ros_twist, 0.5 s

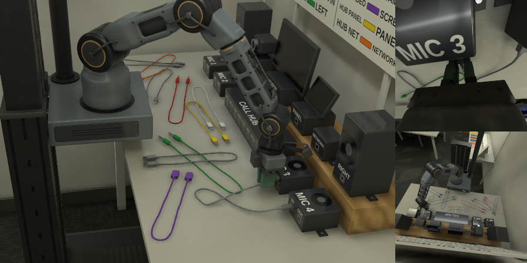R 463 -291 38, -1 0 -100, 4 -100 0, 14. Base. Camera 4 -1391 889, 20 83 -51, 98 -21 4

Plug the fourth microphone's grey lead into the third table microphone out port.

twist: {linear: {x: 0.021, y: 0.000, z: -0.002}, angular: {x: 0.01, y: -0.09, z: 0.00}}
gripper: {position: 0.000}
cmd_vel: {linear: {x: 0.000, y: 0.000}, angular: {z: 0.000}}
